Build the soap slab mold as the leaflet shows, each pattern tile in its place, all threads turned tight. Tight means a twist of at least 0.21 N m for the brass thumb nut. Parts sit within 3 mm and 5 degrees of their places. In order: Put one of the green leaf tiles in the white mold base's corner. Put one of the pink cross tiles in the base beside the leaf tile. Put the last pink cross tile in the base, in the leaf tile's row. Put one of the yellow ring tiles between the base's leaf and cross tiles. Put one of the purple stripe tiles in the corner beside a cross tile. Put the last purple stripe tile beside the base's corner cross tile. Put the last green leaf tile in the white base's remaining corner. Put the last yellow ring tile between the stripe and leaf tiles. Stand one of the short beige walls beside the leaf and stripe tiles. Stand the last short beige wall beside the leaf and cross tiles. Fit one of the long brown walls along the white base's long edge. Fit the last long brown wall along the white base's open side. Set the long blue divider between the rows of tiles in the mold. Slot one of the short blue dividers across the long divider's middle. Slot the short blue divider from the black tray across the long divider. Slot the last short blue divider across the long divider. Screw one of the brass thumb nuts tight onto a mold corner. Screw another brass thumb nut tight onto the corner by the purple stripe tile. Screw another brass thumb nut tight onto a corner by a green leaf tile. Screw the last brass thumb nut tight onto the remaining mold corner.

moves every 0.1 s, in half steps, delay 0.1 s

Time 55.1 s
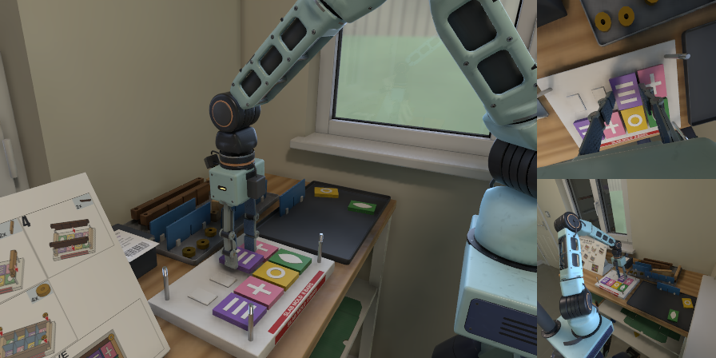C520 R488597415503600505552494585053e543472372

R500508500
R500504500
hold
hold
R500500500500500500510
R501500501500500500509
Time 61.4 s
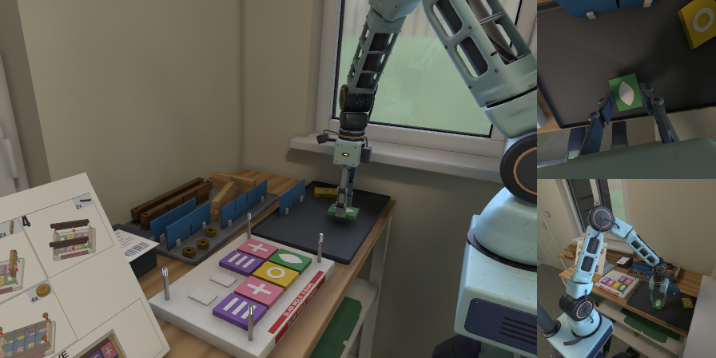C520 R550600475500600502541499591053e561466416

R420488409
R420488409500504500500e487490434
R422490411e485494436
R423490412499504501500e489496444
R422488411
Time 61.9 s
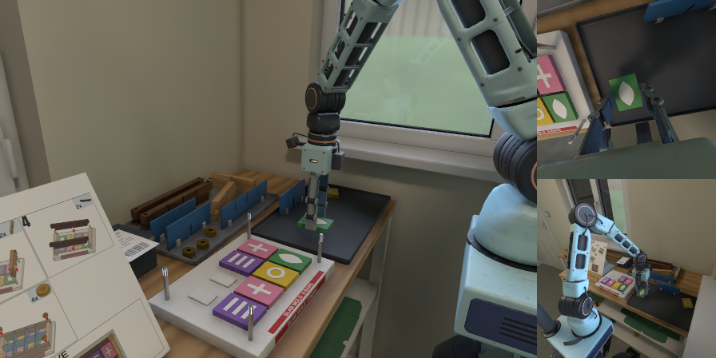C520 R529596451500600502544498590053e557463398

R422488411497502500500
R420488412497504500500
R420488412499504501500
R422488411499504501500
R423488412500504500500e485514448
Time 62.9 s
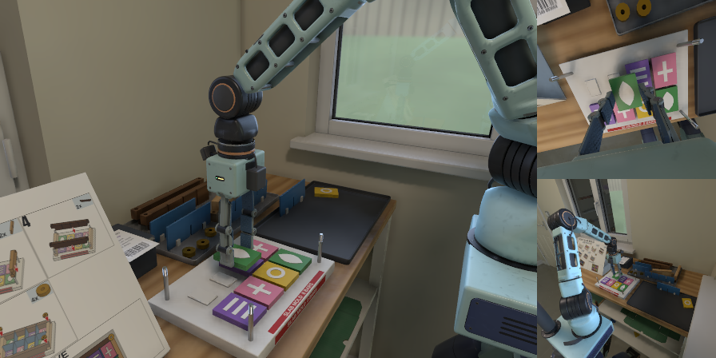C520 R485590402500600501550499586053e549468371

R432510426
R458528454
R483536482e478524486
R497524497e490512493
R500508500
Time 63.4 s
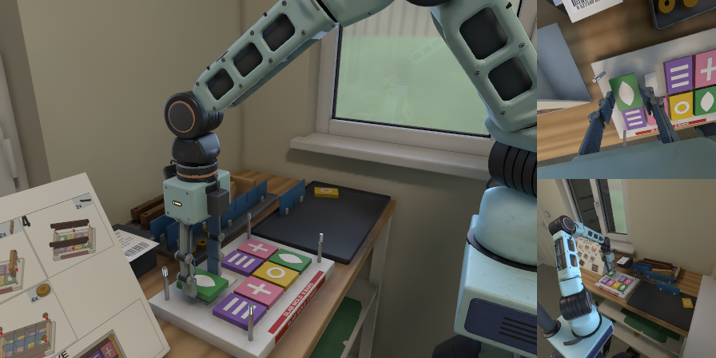C520 R473595389500600501551499586053e542476363

hold
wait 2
R501502501
R500506500500502500500
R499510499
R499512499
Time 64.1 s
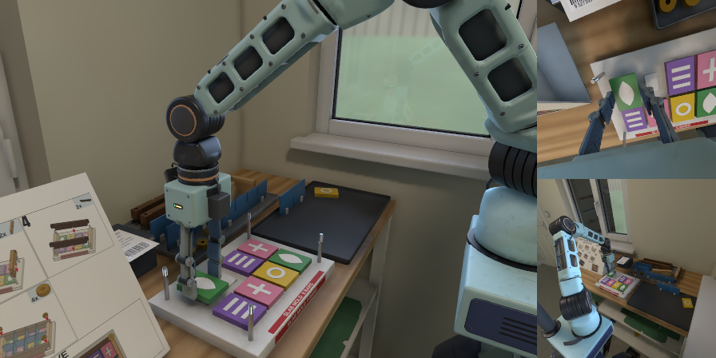C520 R473596389499600501552500585053e541476363

R500512500
R500512500
R499512501
R499510501
R500508500
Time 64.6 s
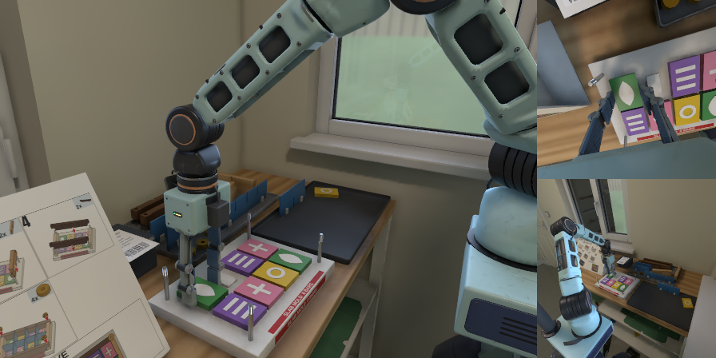C520 R473600389499600501552500585053e539478363

R500504500501500501500
hold
hold
R500500500500500500500
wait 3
R500500500500500500510
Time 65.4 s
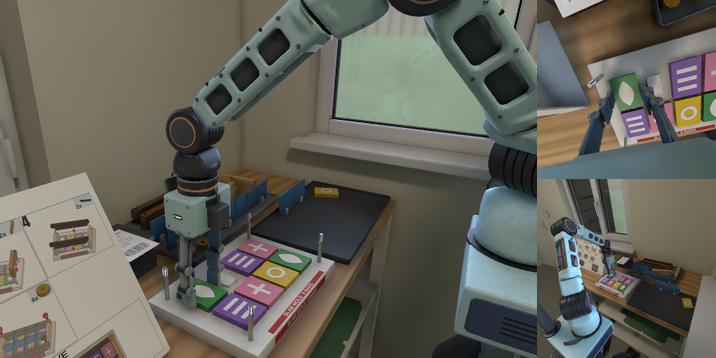C520 R472600389499600501552500585053e539478363

R500500500500500500509
hold
hold
hold
hold
R500480500
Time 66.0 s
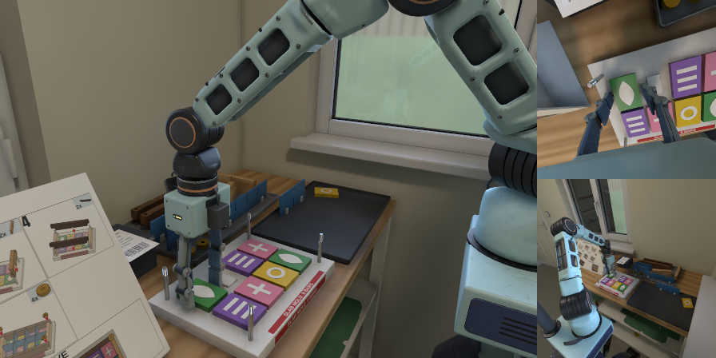C520 R472600389499600501552499585062e539478363

R501454501
R508424512
R516410527500504500503
R533430559503514503500
R548466587504522504503
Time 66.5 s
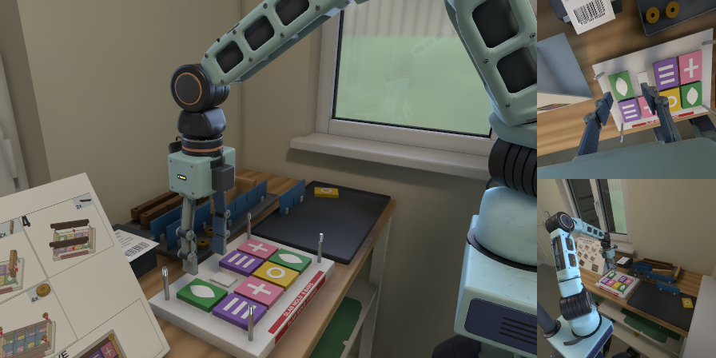C520 R475583394498600501554500584065e546471365

R555490600504526504500e525476526
R557498605503526503500e517482526
R558500606504526504500e513486530
R558500609504526504504e513488530
R558502603506526503500
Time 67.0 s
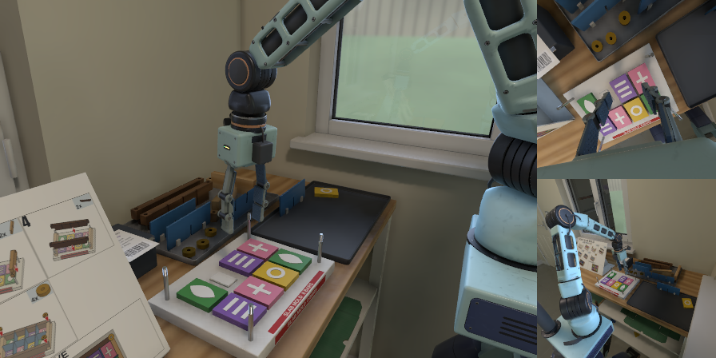C520 R491581422495600506573500568068e554464373

R556502602506524503500
R557500605506524503500
R560500607506526503504
R558502606506526503500
R557502605506524503500
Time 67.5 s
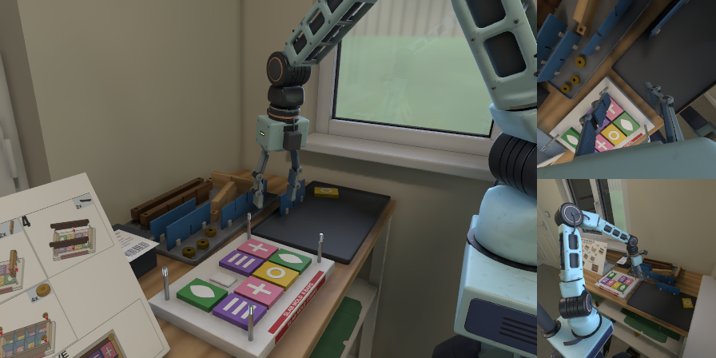C520 R507581450494599511587500549074e555462383

R558500606507526501500e486510536
R558500606509526502504e484514536
R559502604509524502500
R561502606507524501503
R558500606507526501500
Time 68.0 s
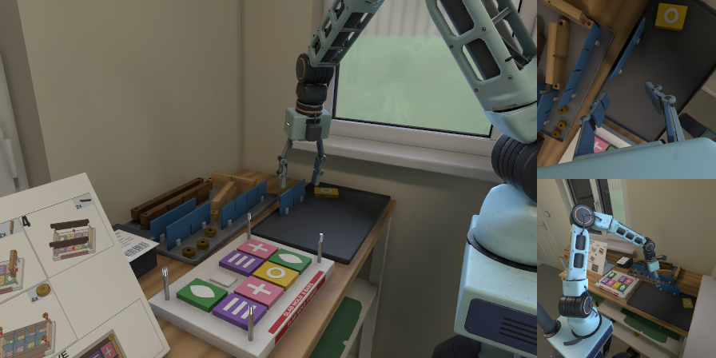C520 R524581479495598518596500527080e552465395

R558500606507526501500
R560500607507526501500
R558502603507524501504e485534559
R558504603508526500500
R556512602508526500500
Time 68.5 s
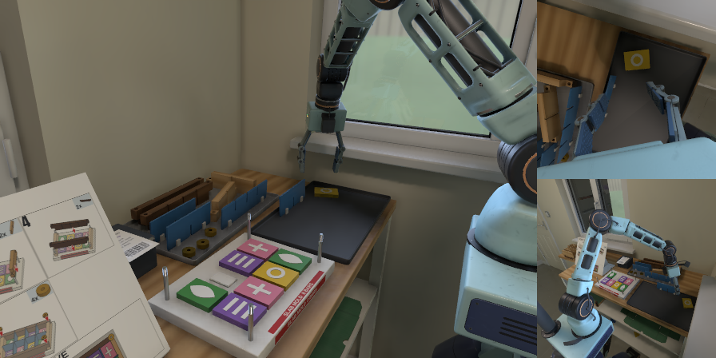C520 R540582508500597524600500503085e549472411

R547540582506520500500
R534566560506514500500
R516566530
R505552510
R499526499
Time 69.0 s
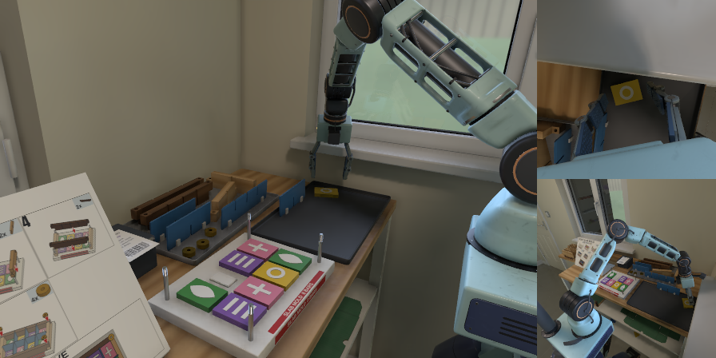C520 R550594525504596528599499489085e546485428

R497508497
hold
hold
hold
R499518501
R497534503
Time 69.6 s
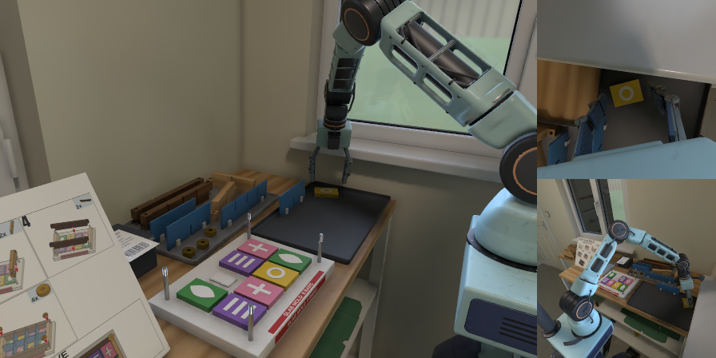C520 R549597525504596529599500489085e546486429

R497538503
R500528503
R500514500
hold
hold
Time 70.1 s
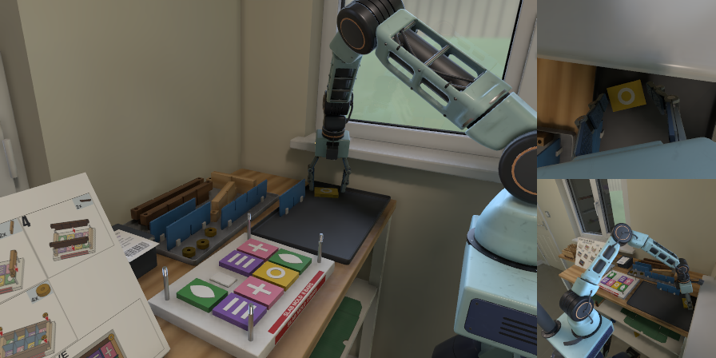C520 R549604525504596528599499489085e545489432

R500500500500500500482
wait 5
R500500500500500500493
R500500500500500500504
hold
hold
hold
hold
R500476500
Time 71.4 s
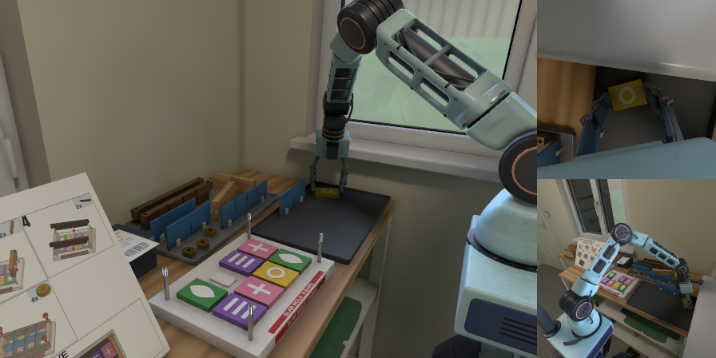C520 R549604525504596528599499489073e545489431

R499450499e502478480
R492420488e502464462
R483408471e501456445
R467426438500506500500e492458425
R451458411500512500500
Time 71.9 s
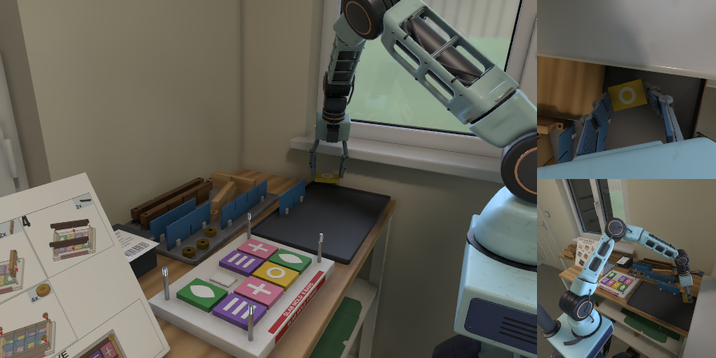C520 R547589522503596529599500489073e546482424

R442480394499512499500
R443490393499510499500
R442494391499512499500
R443494393499512499500e481498408
R440492393497510500500e487500407
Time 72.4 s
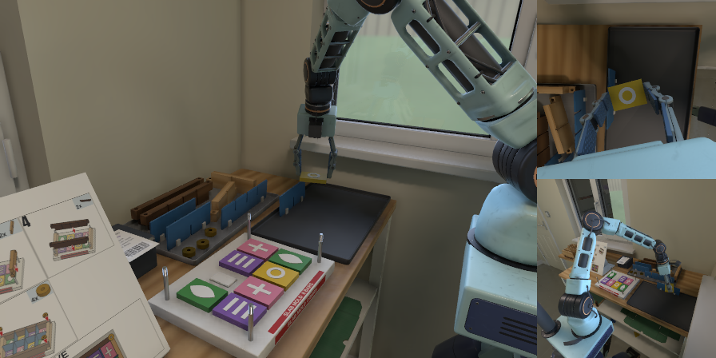C520 R532582495506596529598501479073e542474398

R440492393497510500500
R443494395499512499500
R442494391499512499500
R442492391499512499500
R442492394500510500500e504516420
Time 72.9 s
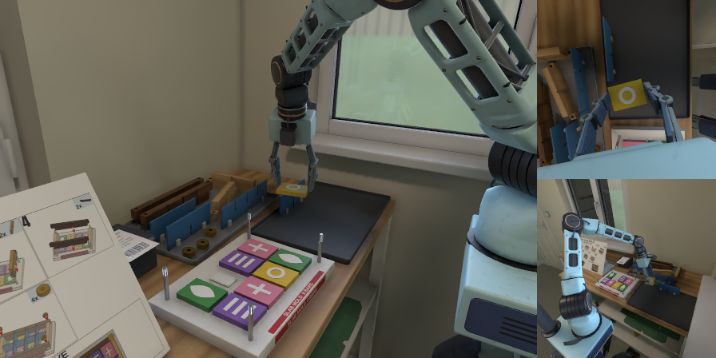C520 R516579466509596527595501468073e540475373

R441492396499510501500e506518425
R442492394497510500500
R442492394497510500500
R442494394500512500500
R443492395500512500500
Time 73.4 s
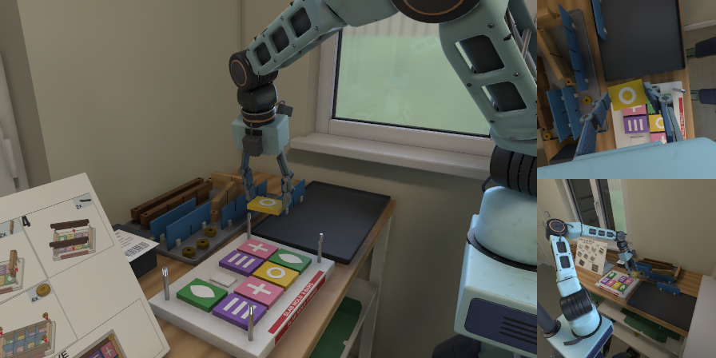C520 R499577436511596526591501459073e542480352

R440494393499510501500e503530452
R441504396499512501500
R444520401499512501500
R462556431
R479586460497502500500
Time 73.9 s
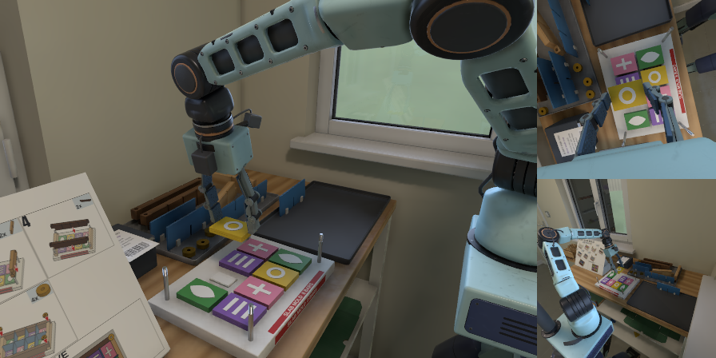C520 R483577407513596525586502449073e543489339

R491580486
R497558497e484528494
R501526501
hold
hold
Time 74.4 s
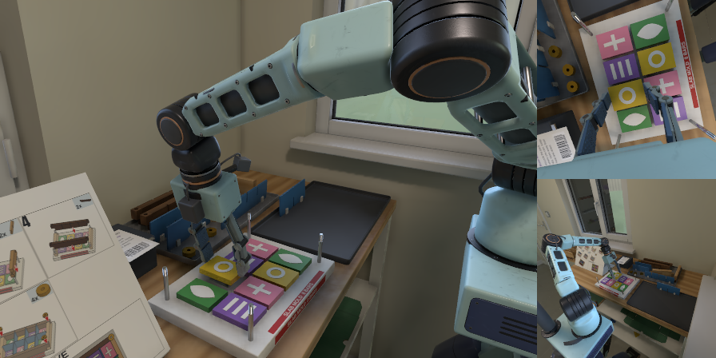C520 R481594402514596524585501448073e538497336

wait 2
R500502500
R500506500500502497500
R497510500498502493500
R497512500
R499510499
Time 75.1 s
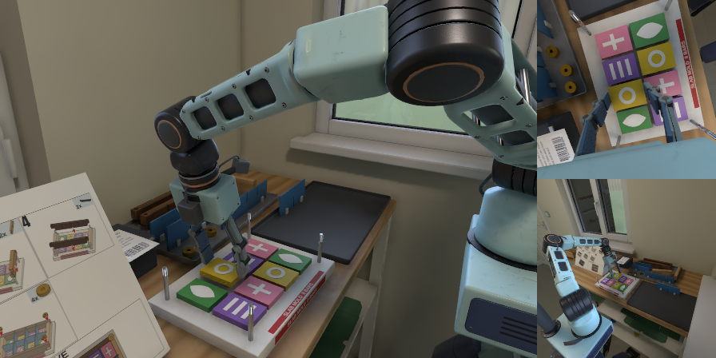C520 R480595402516596524585499447073e536499337

R500508500
R500508500
R500506500
hold
hold
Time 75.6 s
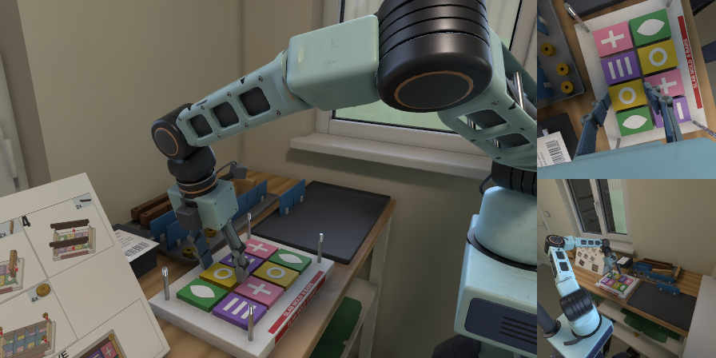C520 R480598402517596523585498447073e535500338

R500500500500500500510
R500500500500500500509
hold
hold
hold
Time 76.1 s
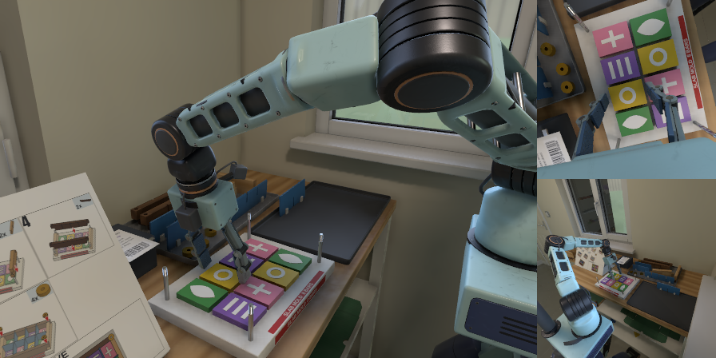C520 R480598402517596523585498447082e535500338

hold
R500478500
R500450500
R499420504
R498402514500500500494
R496420550496496502500e505464534
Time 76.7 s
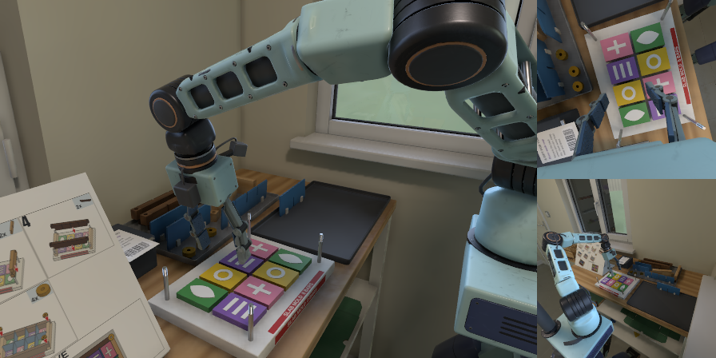C520 R480585403516596523585498448082e538495339

R490448585493490505487e486474557
R489484608490488505500e471484574
R489508617490488505492
R488518618492488506500
R488520618492486506492
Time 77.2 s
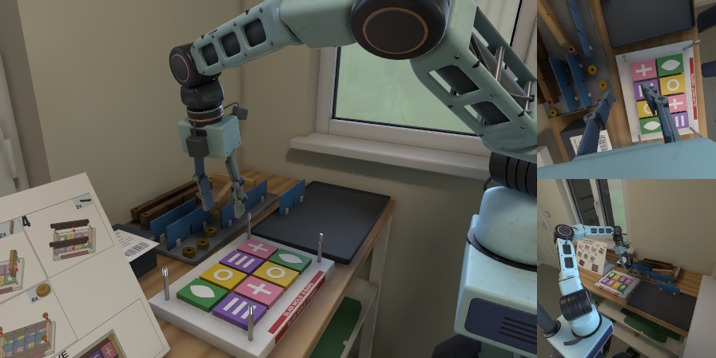C520 R478577428511598517590498456062e534488355

R489518617492486506500
R489518617492488506492
R488518618492488506500e476528605
R489518617492488506491e480536609
R489518617492488506500e488542615
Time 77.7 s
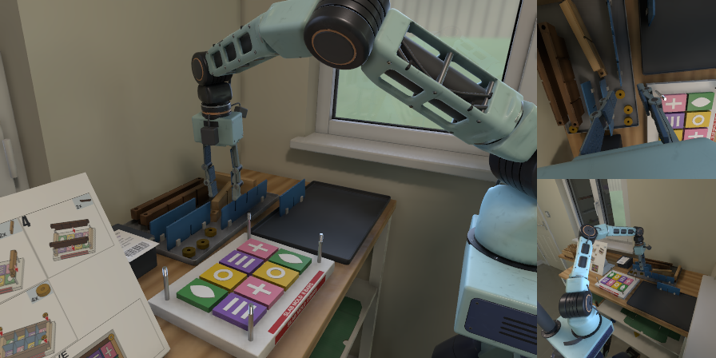C520 R475582461505599510594498467047e525493383

R488518618492488506492e495550625
R488518615492488506500e505560629
R489516608492488506496
R492514584493492505500
R495510557496494504500
